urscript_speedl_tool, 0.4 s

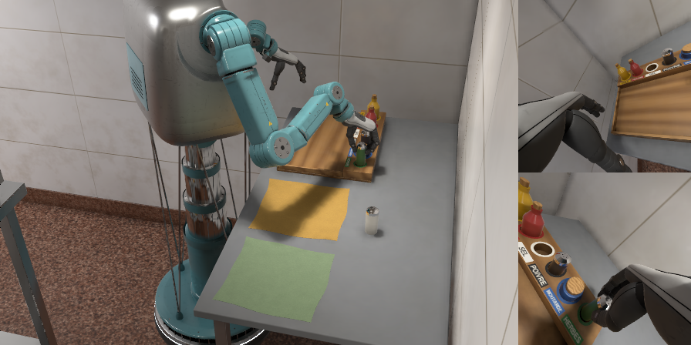R 277 1055 1649, 0 100 0, 100 0 -2, 21, tips 15 29 124, 21 65 125, 3 64 125. L 65 980 1957, 1 100 1, -91 1 -42, 96, tips 15 12 123, 21 -106 124, 4 -106 125. Base. Camera 1147, -2 57 82, 100 3 0

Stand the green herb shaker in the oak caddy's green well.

speedl(in_tool([0.000, -0.001, 0.024, 0.00, 0.00, 0.00]), a=5) # right
rq_move(240) # right
set_thumb([0.003, -0.002, 0.002]) # right
set_index([0.000, 0.000, 0.000]) # right
set_middle([0.000, 0.000, 0.000]) # right
speedl(in_tool([0.000, 0.000, 0.000, 0.00, 0.00, 0.00]), a=5) # left
rq_move(0) # left
set_thumb([0.000, 0.000, 0.000]) # left
set_index([0.000, 0.000, 0.000]) # left
set_middle([0.000, 0.000, 0.000]) # left
set_base([0.000, 0.000, 0.000])
